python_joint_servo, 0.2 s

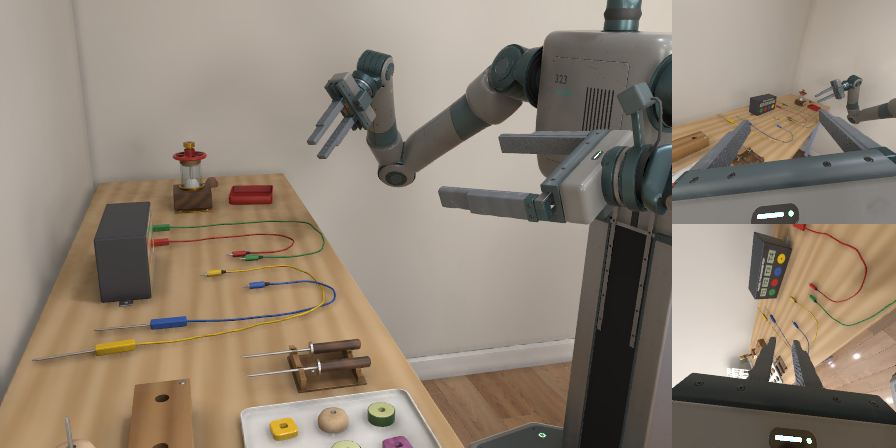R joints 18 47 16 142 -112 91 -64, 527 -328 236, 73 37 -58, -60 -7 -80, 30. L joints 31 57 -7 106 -52 63 -29, 585 280 322, 30 -95 -13, -89 -33 33, 128. Torso joints 722. Base. Camera 1095 909 509, -42 -85 -31, -90 44 0
right.servo_j([0.307, 0.825, 0.275, 2.472, -1.951, 1.593, -1.119])
right.gripper.move(0.030)
left.servo_j([0.534, 0.993, -0.122, 1.845, -0.910, 1.105, -0.511])
left.gripper.move(0.128)
torso.move(0.722)
base.move(0.000, 0.000, 0.000)

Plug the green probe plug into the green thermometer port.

right.servo_j([0.390, 0.874, 0.008, 2.443, -2.177, 1.592, -1.389])
right.gripper.move(0.023)
left.servo_j([0.535, 0.993, -0.122, 1.845, -0.910, 1.105, -0.511])
